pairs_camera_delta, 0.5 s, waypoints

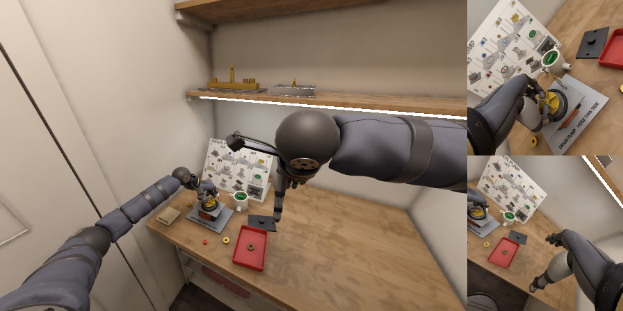R 114 102 377, 0 88 48, 38 -44 81, 96, tips 15 -12 123, 21 106 124, 4 106 125, -13 107 122, -28 104 102. L -119 223 758, 0 88 48, -73 33 -60, 7, tips 18 -31 107, 18 -61 109, 6 -45 63, -10 -43 56, -22 -42 51. Base. Camera 652, 0 -88 -48

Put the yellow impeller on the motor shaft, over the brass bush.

R: position x=+0 y=+0 z=+0 rotation rx=+0.1 ry=+0.0 rz=+0.0 thumb thumb_x=+0 thumb_y=+0 thumb_z=+0 | L: position x=+0 y=+2 z=+1 grip=+2 thumb thumb_x=+0 thumb_y=+2 thumb_z=+0 index index_x=+0 index_y=-2 index_z=+0 middle middle_x=+0 middle_y=+1 middle_z=+0 ring ring_x=+0 ring_y=+0 ring_z=+0 little little_x=+1 little_y=+1 little_z=+0 | base forward=+0 left=+0 turn_left=+0.0
